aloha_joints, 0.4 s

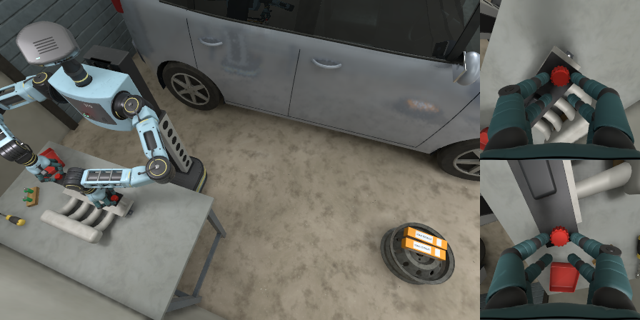R joints 87 57 -93 125 -95 86 -95, 387 -183 976, 0 0 -100, 95 -30 0, 29, tips 19 -23 131, 19 23 131, -19 20 130, -19 -20 130. L joints 70 48 -75 118 -102 96 103, 407 150 976, 1 0 -100, 82 58 0, 30, tips 19 23 131, 19 -23 131, -19 -20 130, -19 20 130. Torso joints 742. Base. Camera 511 877 1950, -42 -21 -88, -34 94 -6
[1.223, 0.835, -1.301, 2.067, -1.779, 1.681, 1.805, 0.27, 0.019, 0.023, 0.131, 0.019, -0.023, 0.131, -0.019, -0.020, 0.130, -0.019, 0.020, 0.130, 1.519, 1.001, -1.626, 2.178, -1.656, 1.505, -1.654, 0.26, 0.019, -0.023, 0.131, 0.019, 0.023, 0.131, -0.019, 0.020, 0.130, -0.019, -0.020, 0.130, 0.742, 0.000, 0.000, 0.000]

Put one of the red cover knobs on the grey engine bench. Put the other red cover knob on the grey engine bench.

[1.271, 0.872, -1.371, 2.142, -1.758, 1.642, 0.744, 0.27, 0.019, 0.022, 0.131, 0.019, -0.024, 0.131, -0.019, -0.023, 0.131, -0.019, 0.022, 0.131, 1.493, 0.971, -1.609, 2.211, -1.671, 1.510, -0.479, 0.26, 0.019, -0.023, 0.131, 0.019, 0.023, 0.131, -0.019, 0.023, 0.131, -0.019, -0.023, 0.131, 0.744, 0.000, 0.000, 0.000]
